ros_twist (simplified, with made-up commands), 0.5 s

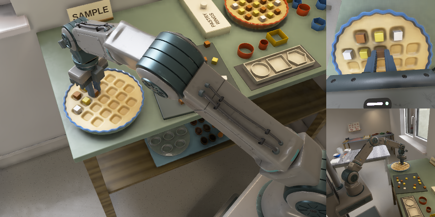R 690 87 46, 0 0 -100, 16 -99 0, 16. Camera 107 407 829, 40 -43 -81, -73 -68 1

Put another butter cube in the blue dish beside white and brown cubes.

twist: {linear: {x: 0.000, y: 0.000, z: 0.011}, angular: {x: 0.02, y: 0.00, z: 0.00}}
gripper: {position: 0.031}
